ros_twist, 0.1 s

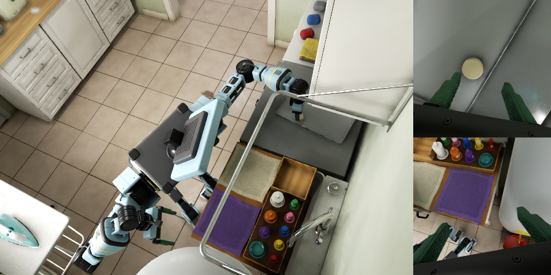R 340 -252 317, 42 40 -82, 69 -73 0, 110. L 334 625 86, 8 3 -100, 41 -91 1, 67. Base. Camera 800 -235 1596, -43 25 -87, 71 68 -16

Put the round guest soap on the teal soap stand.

right_twist: {linear: {x: 0.000, y: 0.000, z: 0.000}, angular: {x: 0.00, y: 0.00, z: 0.00}}
right_gripper: {position: 0.110}
left_twist: {linear: {x: -0.017, y: 0.051, z: -0.034}, angular: {x: 0.05, y: 0.00, z: 0.03}}
left_gripper: {position: 0.067}
cmd_vel: {linear: {x: 0.000, y: 0.000}, angular: {z: 0.00}}
